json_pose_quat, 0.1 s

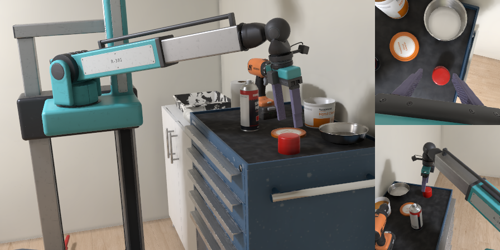R 534 611 95, -2 15 -99, 100 8 0, 88. Camera 1833 8 470, -94 21 -26, 23 97 -5
{"arm": {"position": [0.534, 0.611, 0.095], "rotation": [0.056, -0.675, -0.734, -0.049], "gripper": 0.088}}

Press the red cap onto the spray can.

{"arm": {"position": [0.550, 0.603, 0.085], "rotation": [0.057, -0.672, -0.737, -0.051]}}
